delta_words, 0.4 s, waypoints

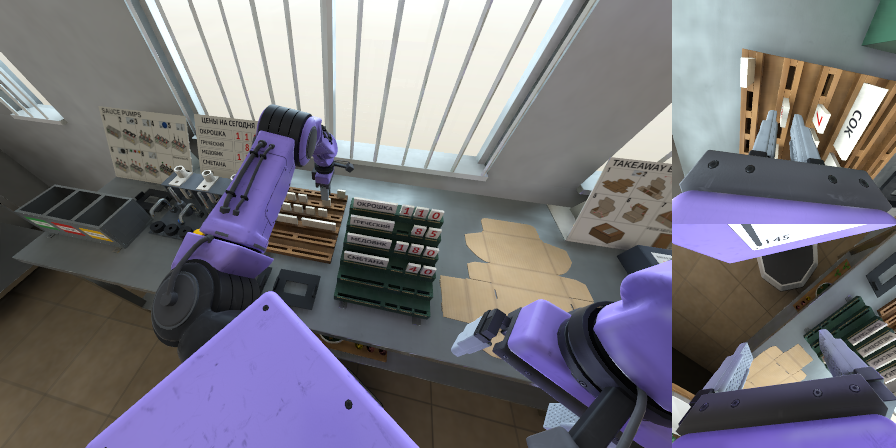R 197 312 24, 0 100 0, -73 0 68, 94. L -39 616 646, 0 100 0, -21 0 -98, 22. Base. Head 43 51. Camera 694, 0 78 63, 100 0 0

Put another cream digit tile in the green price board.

R right 0 L right 1 down 28
